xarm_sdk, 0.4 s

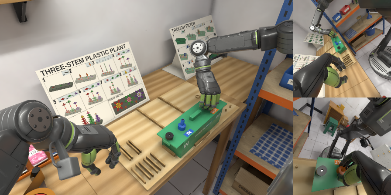R 411 -311 110, -1 -1 -100, -90 44 0, 20, tips 14 29 124, 21 64 125, 3 63 125, -13 58 122, -28 60 109. L 388 183 200, -1 0 -100, -1 100 0, 20, tips 15 -30 124, 24 -64 126, 6 -65 126, -10 -40 66, -21 -39 60. Base. Camera 110 300 614, 59 -54 -60, -67 -74 0
right.set_servo_cartesian([411.4, -311.0, 109.6, 179.9, -0.5, -116.1])
right.set_gripper_position(173)
right.move_thumb(14.3, 28.8, 123.9)
right.move_index(21.0, 63.8, 125.5)
right.move_middle(3.4, 62.8, 125.4)
right.move_ring(-12.9, 58.0, 121.9)
right.move_little(-27.7, 59.7, 109.4)
left.set_servo_cartesian([388.4, 183.5, 200.5, -179.9, -0.4, -179.6])
left.set_gripper_position(174)
left.move_thumb(14.6, -29.6, 124.3)
left.move_index(23.6, -63.9, 125.5)
left.move_middle(6.2, -64.6, 125.8)
left.move_ring(-9.7, -40.3, 66.0)
left.move_little(-21.0, -38.6, 59.5)
base.move(0.0, 0.0, 0.0)

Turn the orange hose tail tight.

right.set_servo_cartesian([409.7, -311.2, 109.8, 180.4, 0.0, -165.2])
right.set_gripper_position(44)
right.move_thumb(16.5, 43.5, 119.6)
right.move_index(20.5, 54.7, 122.8)
right.move_middle(3.8, 58.9, 123.9)
right.move_ring(-12.9, 58.5, 121.9)
right.move_little(-27.6, 60.4, 109.4)
left.set_servo_cartesian([388.4, 183.3, 201.1, -179.9, -0.4, -179.6])
left.set_gripper_position(173)
left.move_thumb(14.7, -29.5, 124.3)
left.move_index(23.6, -63.1, 125.6)
left.move_middle(6.1, -64.7, 125.7)
left.move_ring(-9.8, -40.4, 65.9)
left.move_little(-20.7, -38.6, 59.5)
base.move(-0.1, 0.0, 0.0)
